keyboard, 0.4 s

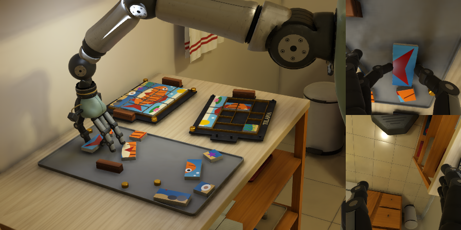R 490 575 1383, 0 100 0, -97 0 25, 126, tips 0 -75 145, 23 74 147, 0 74 147, -23 74 147. L -276 751 1362, 3 100 -1, -88 3 48, 36, tips 0 28 144, 23 -78 145, 0 -26 146, -23 -82 143. Base. Camera 1632, -3 45 89, 100 6 0

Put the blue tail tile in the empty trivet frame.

L> d34 r26 w16 e6 x15 ring 0 1 0
